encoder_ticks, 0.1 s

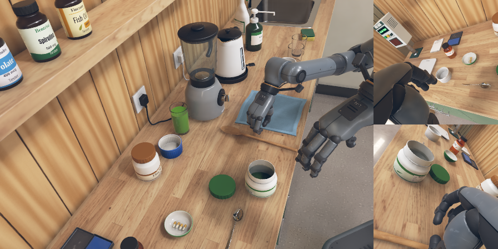R joints -17 42 9 123 53 -68 -12, 453 -378 977, 0 0 -100, 92 39 0, 7, tips 18 29 106, 25 62 106, 6 44 73, -13 40 65. L joints 101 52 -75 103 -106 81 -105, 524 -14 1235, 0 0 -100, -100 0 0, 96, tips 17 13 122, 29 -106 123, 6 -107 125, -18 -107 121. Torso joints 783. Camera 905 314 1721, -19 -74 -65, -93 34 -11
1855,2525,2151,3448,2646,1276,1911,7,18,29,106,25,62,106,6,44,73,-13,40,65,3193,2640,1196,3220,839,2972,851,96,17,13,122,29,-106,123,6,-107,125,-18,-107,121,783

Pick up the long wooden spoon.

1850,2519,2142,3433,2639,1294,1897,15,17,24,107,25,68,109,6,44,75,-13,40,66,3193,2640,1196,3220,839,2972,850,96,17,13,122,29,-106,123,6,-107,125,-18,-107,121,783
